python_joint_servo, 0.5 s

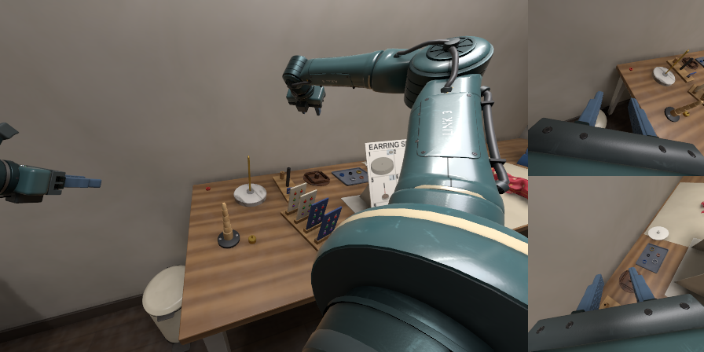R joints -18 124 11 78 -108 75 81, 461 -680 1206, 19 -78 -60, -97 -23 -1, 45. L joints 70 3 -28 60 -119 74 -29, 669 -24 1101, 40 -72 -57, -87 -49 0, 45. Torso joints 390. Base. Head -45 31. Camera 93 -64 1341, 61 -61 -51, -71 -70 0
right.servo_j([-0.309, 2.171, 0.195, 1.360, -1.890, 1.310, 1.416])
right.gripper.move(0.045)
left.servo_j([1.216, 0.050, -0.495, 1.047, -2.074, 1.293, -0.505])
left.gripper.move(0.045)
torso.move(0.390)
base.move(0.000, 0.000, 0.000)
head.move(-0.790, 0.536)

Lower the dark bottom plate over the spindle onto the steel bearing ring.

right.servo_j([-0.421, 2.062, 0.128, 1.283, -2.012, 1.108, 1.439])
left.servo_j([1.217, 0.050, -0.495, 1.046, -2.074, 1.292, -0.505])
head.move(-0.788, 0.537)
